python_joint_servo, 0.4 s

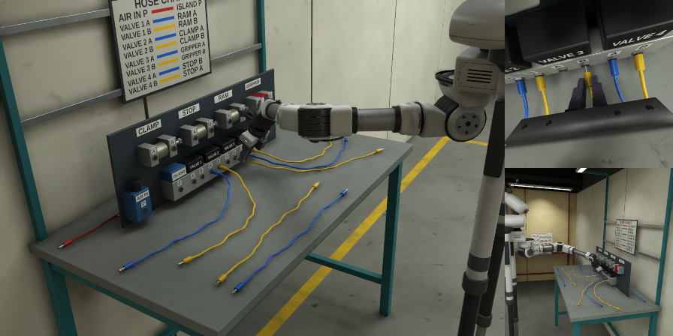R joints -39 91 101 82 -70 -58 -51, 935 -17 64, 50 -1 -87, 0 -100 0, 12. Torso joints 662. Base. Camera -53 1337 769, 53 -75 -41, -83 -56 -4
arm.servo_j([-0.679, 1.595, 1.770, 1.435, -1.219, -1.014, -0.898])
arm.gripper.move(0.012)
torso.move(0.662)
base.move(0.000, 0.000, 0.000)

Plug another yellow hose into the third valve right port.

arm.servo_j([-0.668, 1.590, 1.767, 1.410, -1.225, -1.013, -0.881])
arm.gripper.move(0.000)
